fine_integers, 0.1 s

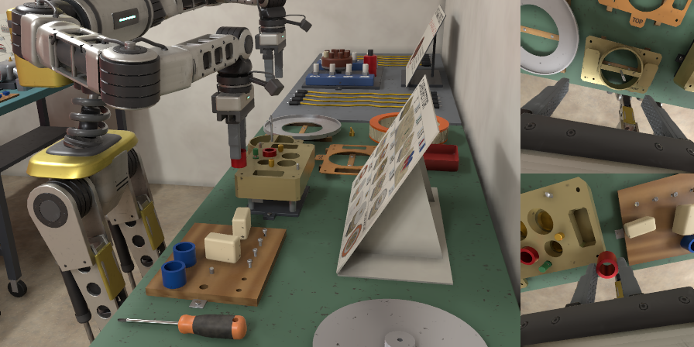R 374 -105 159, 0 -1 -100, 1 -100 1, 31. L 355 322 213, 1 0 -100, 2 -100 0, 110. Base. Camera 693 -1163 529, -24 90 -36, 97 24 -4
37385,-10463,15889,31362,231,-74,3083,35470,32242,21323,-31393,-295,-89,11000,0,0,0

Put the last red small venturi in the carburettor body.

38923,-5969,17630,31399,236,-26,2604,35456,32256,21271,-31404,-295,-79,11000,-1,4,2
